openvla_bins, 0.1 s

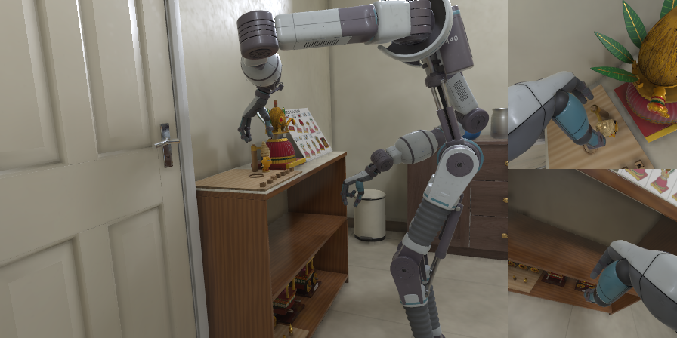R 473 164 1878, -11 99 7, -79 -13 60, 15, tips 21 33 153, 23 82 155, 9 54 93. L 21 -147 1679, 21 97 7, 84 -14 -52, 90, tips 21 -3 153, 30 -113 155, 6 -113 155. Base. Camera 1119, -6 -98 -16

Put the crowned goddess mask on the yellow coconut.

128 128 128 128 128 128 32 128 128 128 128 128 128 128 128 128 128 136 129 128 128 128 193 128 128 128 128 128 128 128 128 128 128 128 128
